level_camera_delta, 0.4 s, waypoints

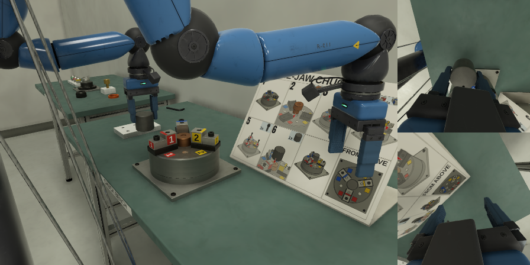R 288 255 507, 0 100 0, 5 0 -100, 94. L -179 264 849, -1 100 0, 89 1 45, 58. Base. Camera 398, -1 35 93, 100 3 0

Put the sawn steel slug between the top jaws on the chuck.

R500500500 L586453417499547499484 B500500500
